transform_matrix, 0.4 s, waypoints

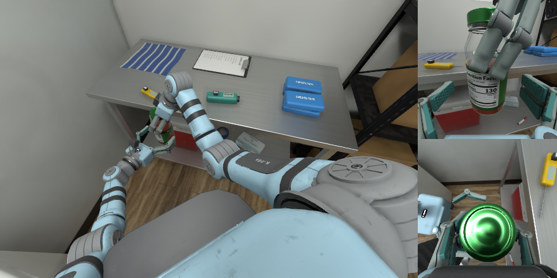R 559 -88 87, 34 32 -88, 67 -74 -1, 75. L 548 -76 37, 53 -84 -11, -85 -53 0, 120. Camera 86 -36 600, 50 -28 -82, -49 -87 0
right matrix: 0.654 0.674 0.343 0.559 0.593 -0.738 0.321 -0.088 0.469 -0.007 -0.883 0.087; gripper: 0.075
left matrix: 0.057 -0.848 0.526 0.548 -0.091 -0.529 -0.843 -0.076 0.994 0.000 -0.108 0.037; gripper: 0.120

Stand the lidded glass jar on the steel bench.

right matrix: 0.656 0.668 0.351 0.550 0.590 -0.744 0.315 -0.103 0.472 0.001 -0.882 0.093; gripper: 0.065
left matrix: 0.056 -0.848 0.527 0.508 -0.087 -0.530 -0.844 -0.017 0.995 0.001 -0.104 0.044
